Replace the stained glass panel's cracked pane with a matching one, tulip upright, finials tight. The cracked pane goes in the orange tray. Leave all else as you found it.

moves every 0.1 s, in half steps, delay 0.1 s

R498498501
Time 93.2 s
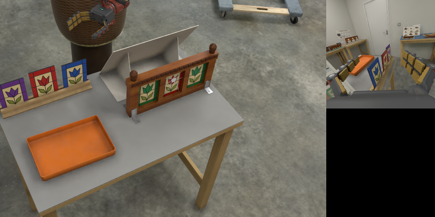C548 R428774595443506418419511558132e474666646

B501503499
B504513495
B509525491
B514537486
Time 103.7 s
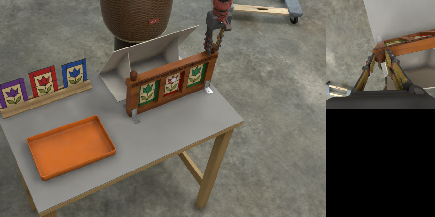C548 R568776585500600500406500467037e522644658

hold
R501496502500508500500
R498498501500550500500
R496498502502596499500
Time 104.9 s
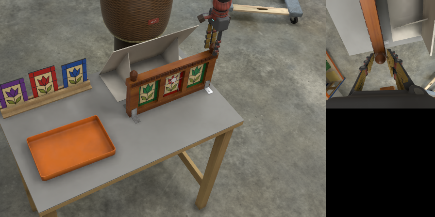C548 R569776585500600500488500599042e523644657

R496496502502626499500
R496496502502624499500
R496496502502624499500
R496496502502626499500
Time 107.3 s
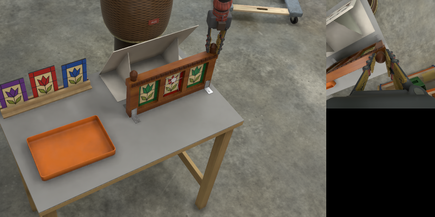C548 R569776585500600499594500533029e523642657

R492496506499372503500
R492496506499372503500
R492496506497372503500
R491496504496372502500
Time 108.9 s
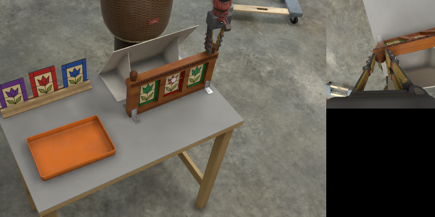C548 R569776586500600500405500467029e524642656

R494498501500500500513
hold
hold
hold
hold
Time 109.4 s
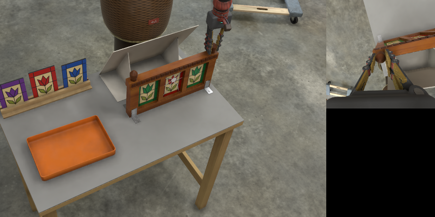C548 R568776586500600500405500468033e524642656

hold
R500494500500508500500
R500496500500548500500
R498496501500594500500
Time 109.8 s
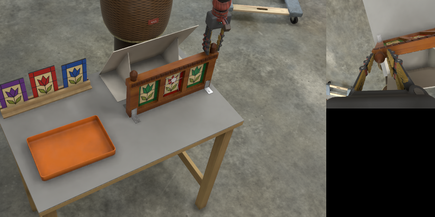C548 R568776585500600500404500472042e524642656

R496498502502620499500
R496496502502626499500
R496496502502626499500
R496496502502626499500
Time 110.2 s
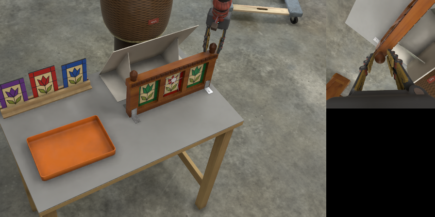C548 R568776586500600500415500553042e524641656

R496498502502626499500
R496498502502626499500
R496498502502626499500
R496496502502626499500
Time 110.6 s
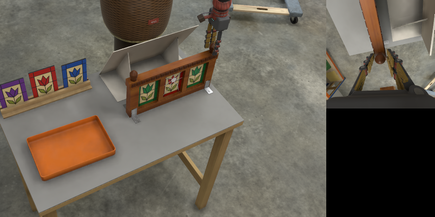C548 R568776586500600500488500599042e524641656

R496496502502624499500
R498496501502624499500
R497496499502626499500
R496496500504626498500
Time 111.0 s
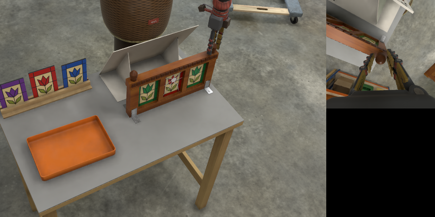C548 R568776586500600500569500572042e524641656

R496496502504626498500
R496498502502626499500
R496498502502626499500
R496496502502626499500
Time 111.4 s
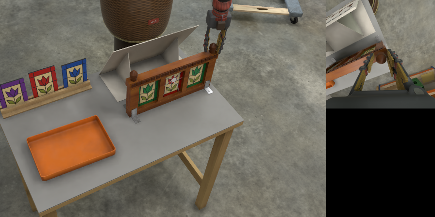C548 R568776585500600500600500491042e524641655

R498496501502626499500
R498496501502624499460
R496496502502624499460
R496496502502618499460
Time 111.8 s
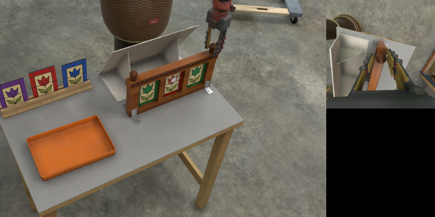C548 R568776585500600500556500417042e524640655

R496496502502576499500
R496496502500522500500
R498496501497456499460
R498498501497406499500
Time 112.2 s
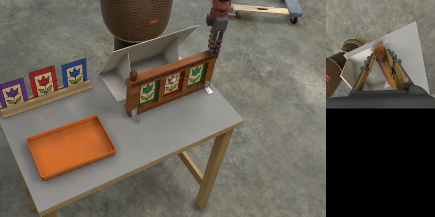C548 R568776585500600500519500402031e524640655

R497498503498378501500
R497498503498372501500
R496498506498372501500
R496498506498372501500
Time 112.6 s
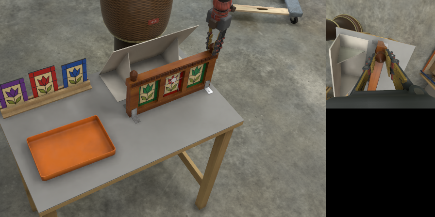C548 R569776585500600500590500457029e524640655

R494498507498372501500
R494498507498372501500
R494498507498374501500
R493498508499374503500
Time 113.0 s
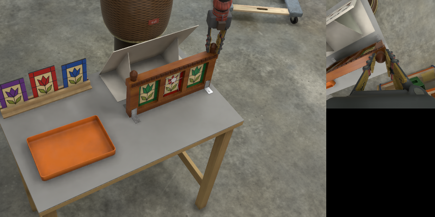C548 R569776585501600499594500534029e524640656

R492498506499372503500
R492498506499372503500
R492498506497372503500
R491498504497372503500
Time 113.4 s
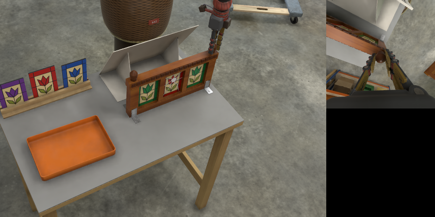C548 R569775585501600501533499594029e524640655

R491498504496372502500
R490498502496374502500
R490498502496374502500
R490498502496372500500
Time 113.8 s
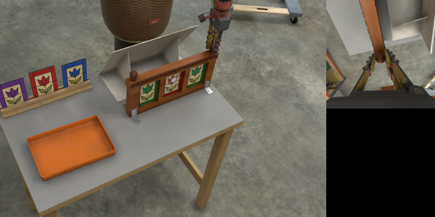C548 R569775586500600501448499585029e525640655

R492498501496372500500
R492498501496372500500
R491496500497372499500
R493496499498380501500
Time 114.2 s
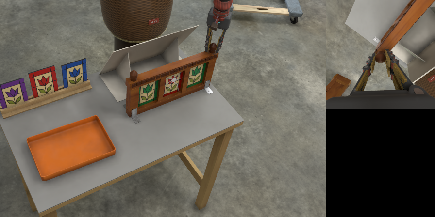C548 R569775586500600500401500512029e525640655

R493496499498422501500
Re498520505
hold
Re499516503
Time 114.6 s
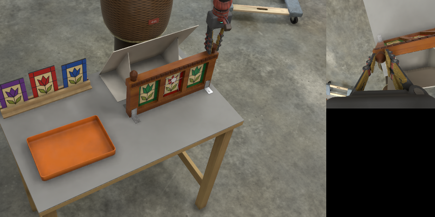C548 R569775586500600501405500468029e524641655

hold
hold
R494498501500498500513
hold
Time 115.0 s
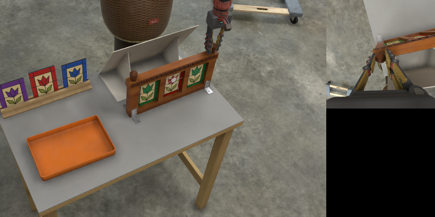C548 R569775586500600500405500468029e524641656

hold
R494496501
hold
R498496501
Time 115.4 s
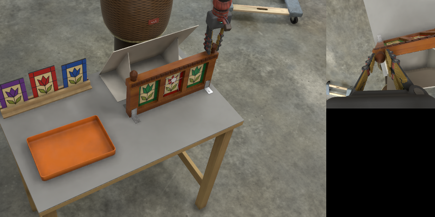C548 R568775586500600501406500467042e524641656

R498498501500508500500
R498498501500550500500
R498498501500596500500
R498496501502620499500
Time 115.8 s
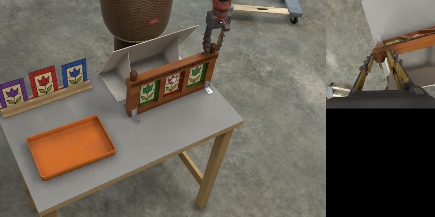C548 R568776585500600500401500489042e524641656

R496496502502626499500
R496496502502626499500
R496498502502626499500
R498496501502626499500
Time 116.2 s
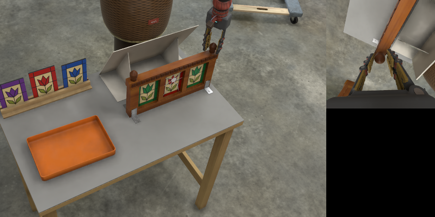C548 R568775586500600500437500578042e524641656

R496496502502626499500
R496496502502626499500
R496498502502626499500
R496498500502626499500
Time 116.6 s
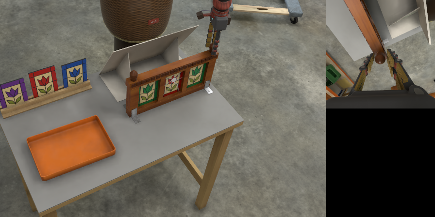C548 R568775586500600500510500599042e524640656

R496496502502624499500
R498496501502624499500
R498496501502626499500
R496496502504626498500
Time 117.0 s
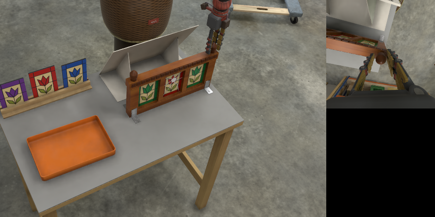C548 R568776586500600500583500555042e524640655

R496496502502626499500
R496496502502626499500
R498496501502626499500
R498496501502626499500
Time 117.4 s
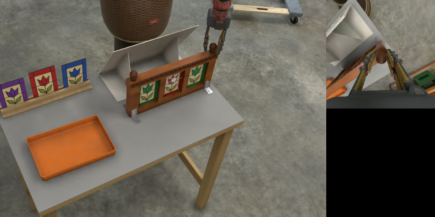C548 R568775586500600500595500469042e524640655

R496498502502626499460
R496498502502624499460
R496496502502616499460
R496496502501576497500
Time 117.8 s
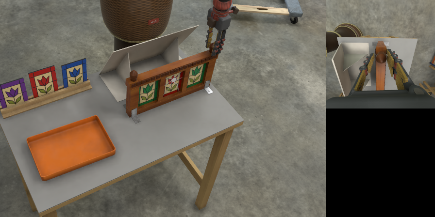C548 R568776586500600500536500407042e525640655

R496496502499524498500
R496496502498456501500
R498496501498404501460
R498498501498378501500
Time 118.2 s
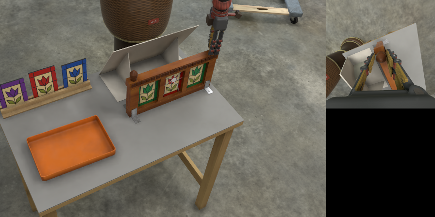C548 R568775585500600499535499406032e524640655

R495498504498374501500
R495498504498374501500
R495498504498372501500
R495498504498372501500
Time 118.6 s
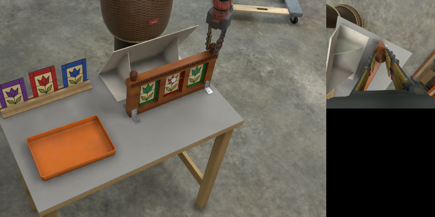C548 R569775585500600500595500467029e524639655

R494498505498374501500
R494498505498374501500
R494498505499372503500
R492498506499372503500
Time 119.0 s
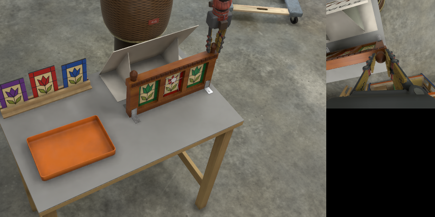C548 R569775585501600500578499563029e524639655

R492498506497374503500
R492498506497374503500
R491498504496372502500
R491498504496372502500
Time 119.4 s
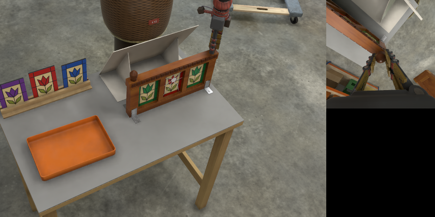C548 R569775585501600501500499600029e524639655

R491498504496374502500
R490498502495374502500
R490498502496372500500
R492498501496372502500
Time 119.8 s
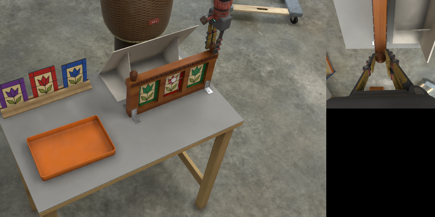C548 R569775586501600500430500571029e524639655

R494498501498374501500
R494498501498374501500
R494498501498382501500
R494494501498422501500
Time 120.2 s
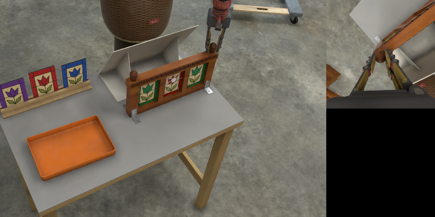C548 R569775586501600500400501490029e524639655

R494490501498468501500
R496490500
hold
hold
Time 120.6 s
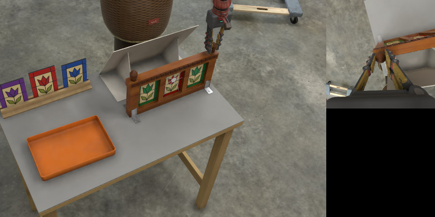C548 R569774586501600500406501467029e524639655

R496474502
R496452500500502500500
R499438494500514500500
R505444482500530500500
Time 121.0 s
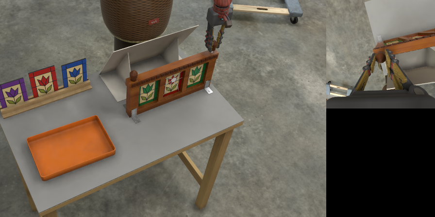C548 R568768585500600500405500468029e522636658

R514468463503558501500
R520496447503584501500
R525514438502600499500
R524518441499602498500
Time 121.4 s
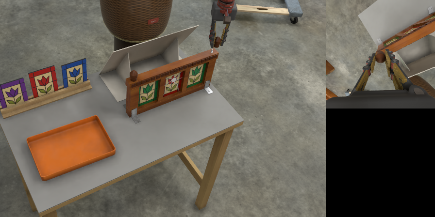C548 R572764577499600501401499514029e526640651

R517524451499602498500
R512530459499604498500
R511542466499604498500
R510550469500604500500
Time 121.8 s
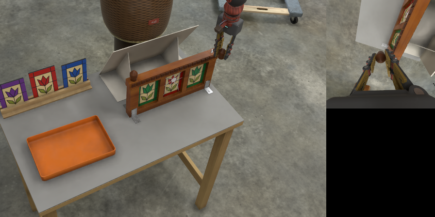C548 R577771566500600500443500582029e530647644

R508560474502604499500
R507562477501604497500
R505562478499602498500
R505560478500602500500
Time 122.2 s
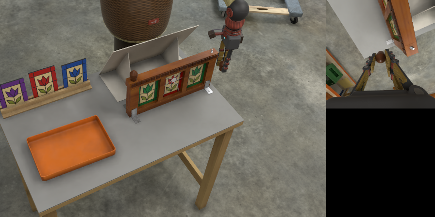C548 R579783561500600501504499600029e534657637

R506560480502604499500
R508562479501604497500
R507562477499602498500
R507562477500602500500
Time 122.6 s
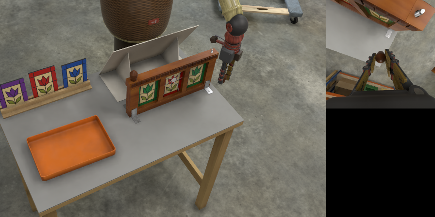C548 R581796556500600501570499571029e537668630

R508560479500604500500
R508562479499602498500
R507564482499592498500
R504568485499578498500
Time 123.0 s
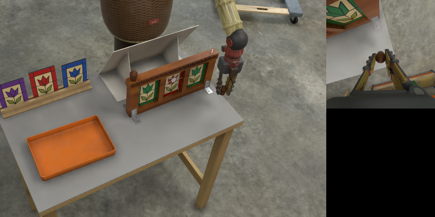C548 R583810551500600500600500507029e540680625

R502568490499554498500
R500564496499530498500
R497546499
R496528502
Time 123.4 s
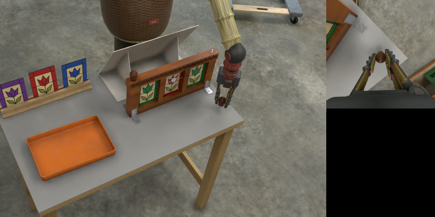C548 R584824549500600500596500474029e542691622

R496518502
R496516502500500500500
R498510501
R498502501
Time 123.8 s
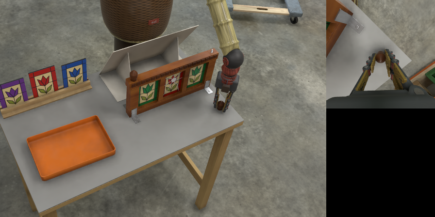C548 R584829549500600500596500473029e543694621

hold
hold
R497502503500500500521
hold
hold
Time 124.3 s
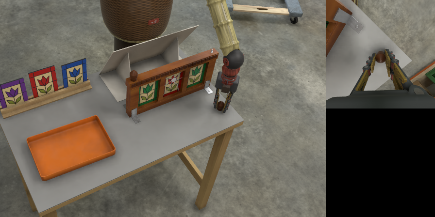C548 R584829549500600500596500473029e543694621

hold
hold
hold
hold
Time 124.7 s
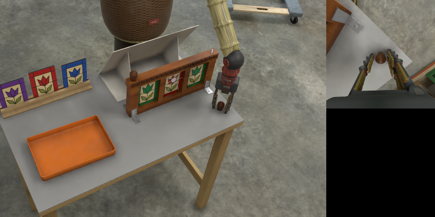C548 R584829549500600500596500473050e543694621

R496496502
hold
hold
R498480501
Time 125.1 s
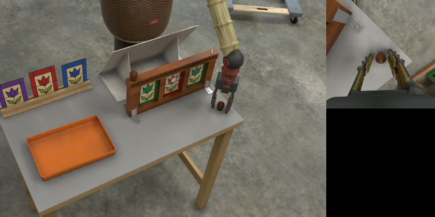C548 R584829549500600500596500473050e543694621

R498462501
R498442501
R495430502500502500504
R487414499500508500500
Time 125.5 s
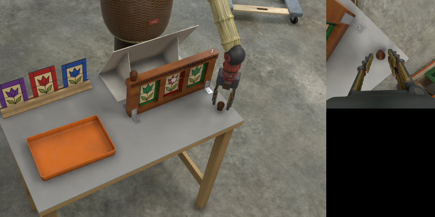C548 R584820549500600500596500473050e542686623

R475404498502516499500
R454406494502534499500
R433412493502552499500
R419420490502562499500
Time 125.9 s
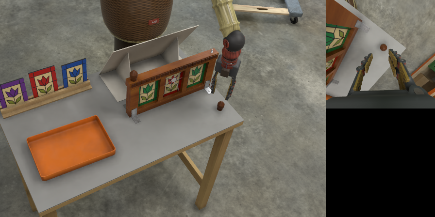C548 R576802548500600499588499452054e535672626

R414422488502568499500
R412424489503570501500
R410424490503570501500
R410424490503570501500
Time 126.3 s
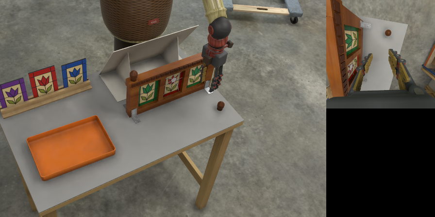C548 R558786546501600499556499417054e524659629

R410422490503570501500
R412422489503570501500
R412424489503570501500
R410428490503570501500
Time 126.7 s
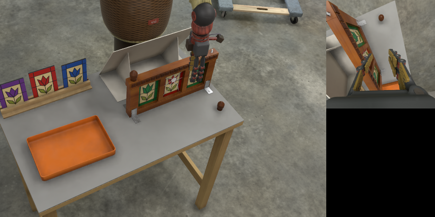C548 R538769544501600500503500400054e514649632

R410434490502570499500
R409442488502570499500
R407452489501570502500
R406466490503570501500
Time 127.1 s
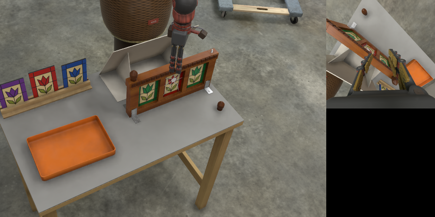C548 R519759541501600500454500411054e504643635

R406476490503570501500
R405486488501570502500
R403496489501570502500
R402506491500568500500
